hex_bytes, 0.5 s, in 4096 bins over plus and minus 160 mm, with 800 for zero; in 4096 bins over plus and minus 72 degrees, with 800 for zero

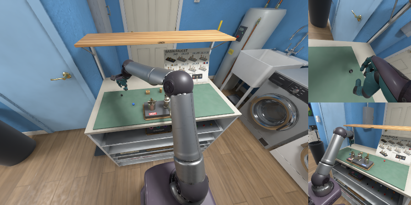R -232 483 610, 0 100 -1, -75 1 67, 15, tips 17 26 106, 17 68 107, 6 44 74, -10 40 66, -21 39 59. Base. Head -7 46. Camera 580, 0 72 70, 100 0 0

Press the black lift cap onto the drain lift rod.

82D93FA3A800800800D4D7FD7FE80D7FC81D802800800800800800810800800800800800800800800
